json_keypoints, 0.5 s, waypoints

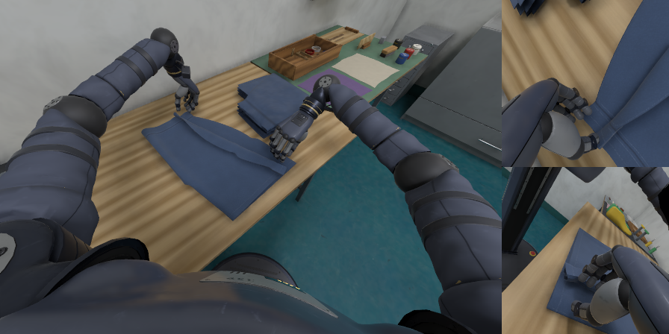R 481 -23 41, -24 17 -96, -79 54 29, 29, tips 15 25 125, 21 69 126, 4 68 125, -13 69 122, -27 71 109. L 627 388 46, -35 40 -85, -70 49 51, 29, tips 15 -25 124, 21 -68 125, 4 -69 125, -12 -69 122, -28 -71 109. Base. Head 12 56. Camera 120 14 487, 55 12 -83, 21 -98 0
{"right": {"points": [509.5, -43.1, 155.4, 499.9, -36.5, 33.5, 461.3, -9.9, 47.8], "thumb": [14.7, 24.6, 124.7], "index": [21.1, 68.7, 125.6], "middle": [4.2, 68.4, 125.5], "ring": [-12.7, 69.0, 121.7], "little": [-27.5, 71.1, 109.0]}, "left": {"points": [668.5, 340.8, 147.6, 609.8, 400.3, 58.1, 644.0, 376.4, 33.1], "thumb": [14.9, -25.1, 124.3], "index": [20.9, -68.5, 125.3], "middle": [3.9, -69.0, 125.4], "ring": [-12.2, -69.1, 121.8], "little": [-27.8, -70.5, 109.4]}, "base": [0.0, 0.0, 0.000], "head": [0.209, 0.979]}

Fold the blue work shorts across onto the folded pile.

{"right": {"points": [488.0, -8.7, 176.4, 488.2, -9.2, 54.0, 448.9, 17.9, 63.5], "thumb": [14.8, 24.7, 124.7], "index": [21.2, 69.3, 125.5], "middle": [4.3, 68.9, 125.6], "ring": [-12.7, 69.1, 122.2], "little": [-27.4, 71.2, 108.9]}, "left": {"points": [635.6, 335.6, 174.1, 587.5, 384.4, 72.6, 624.2, 358.6, 54.4], "thumb": [14.8, -25.3, 124.3], "index": [20.9, -68.9, 125.3], "middle": [4.0, -69.0, 124.9], "ring": [-12.2, -69.2, 121.8], "little": [-27.8, -70.6, 109.4]}}
